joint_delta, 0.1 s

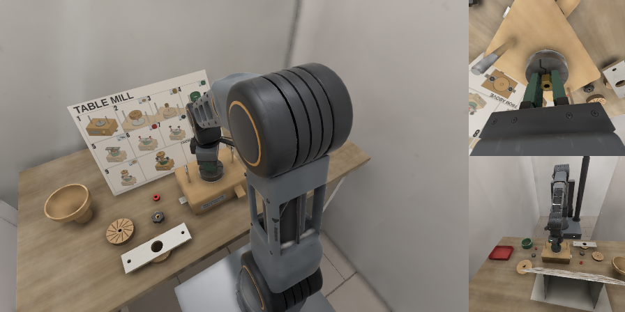R joints 4 7 124 0 48 118, 412 -27 125, 0 0 -100, -84 54 0, 19. Torso joints 488. Base. Camera 7 127 662, 56 -33 -76, -51 -86 0

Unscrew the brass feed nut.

R500500500501500214481 B500500500
